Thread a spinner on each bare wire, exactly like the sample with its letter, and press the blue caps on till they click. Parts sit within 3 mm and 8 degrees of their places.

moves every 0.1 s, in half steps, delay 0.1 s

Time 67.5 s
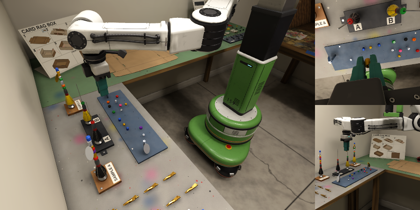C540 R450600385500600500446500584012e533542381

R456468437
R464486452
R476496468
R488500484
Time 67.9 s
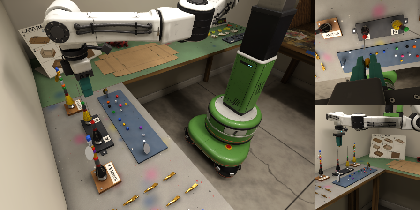C540 R442592373500600501446500584012e523537385

hold
hold
hold
hold
hold
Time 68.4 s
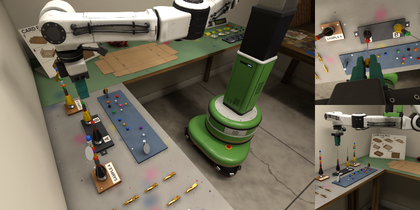C540 R440592371500600500446500584012e522537386

hold
R501500501
hold
hold
R500500500
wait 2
R500510500
R500520500
R500522500
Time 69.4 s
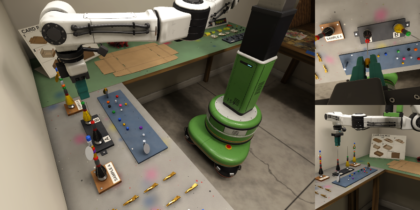C540 R440593371500600500446500584012e522537386

R499520501e499506501
R499522501e499506501
R501528501e500510500
R503544500
